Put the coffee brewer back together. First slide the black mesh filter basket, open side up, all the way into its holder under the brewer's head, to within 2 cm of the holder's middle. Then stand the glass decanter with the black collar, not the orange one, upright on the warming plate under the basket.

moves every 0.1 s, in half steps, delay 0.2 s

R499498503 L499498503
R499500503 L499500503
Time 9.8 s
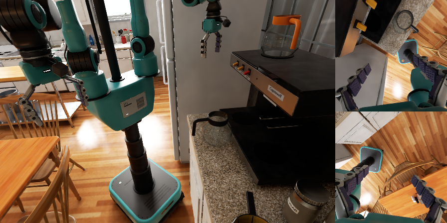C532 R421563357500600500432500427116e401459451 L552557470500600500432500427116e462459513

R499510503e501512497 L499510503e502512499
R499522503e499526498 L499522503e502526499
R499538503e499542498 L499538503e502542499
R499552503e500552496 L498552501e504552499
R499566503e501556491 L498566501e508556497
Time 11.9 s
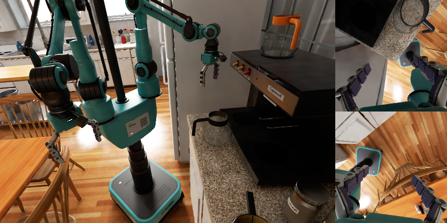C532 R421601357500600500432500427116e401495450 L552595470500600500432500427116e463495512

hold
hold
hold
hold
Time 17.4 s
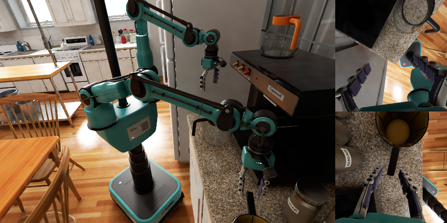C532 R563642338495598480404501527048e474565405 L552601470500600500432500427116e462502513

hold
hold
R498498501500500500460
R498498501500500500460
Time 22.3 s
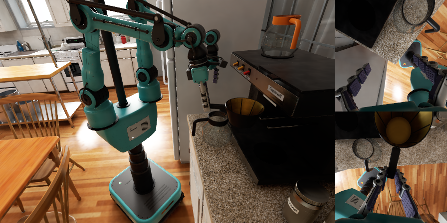C532 R534586396520598495477500403020e423505439 L552601470500600500432500427116e462502513

R586500502
R593500504
R593500504
R591498503
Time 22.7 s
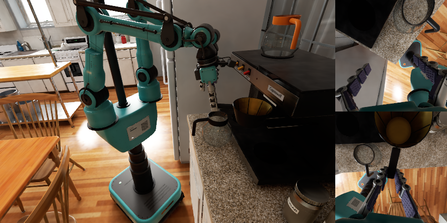C532 R543586396520598496477500403020e431508436 L552601470500600500432500427116e462502513

R589498504
R588498502
R586498502
R578500503
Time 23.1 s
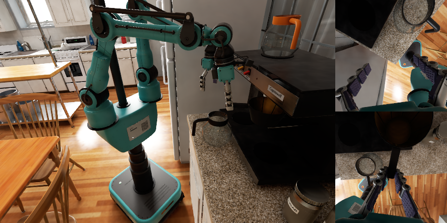C532 R558587396520598496477500403020e444514433 L552601470500600500432500427116e462502513

R565504502
R541510502
R522514501
R506510500
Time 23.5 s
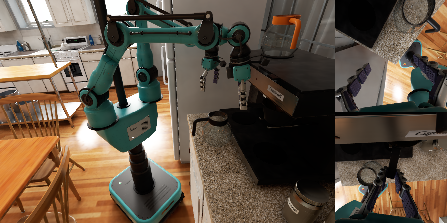C532 R571587397520598496477500403020e455522431 L552601470500600500432500427116e462502513

hold
hold
hold
R496498500500498500517
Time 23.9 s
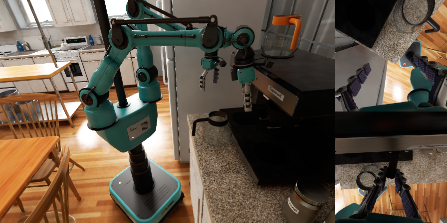C532 R574589397521598495477500403020e457524431 L552601470500600500432500427116e462502513

hold
hold
hold
R492496501500500500503 L493496498499500498490
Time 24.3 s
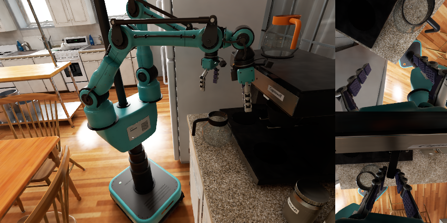C532 R574590397521598496478500403034e457524431 L552601470500600500432500427116e462502513

R472490506501500502500 L484498487495494493500
R447482511 L473500472489486487476
R421470516499500503503 L458502456482478481500
R404458518 L448504445480472473485
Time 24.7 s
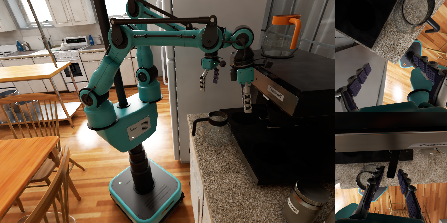C532 R573590397521598496478500403041e457524431 L552601470501600500432500427113e461502513

R399434516 L443506438478470470500
R402412511 L442508436478468468487
R406390505 L442508434477468466500
R410378499 L442508434479468465490
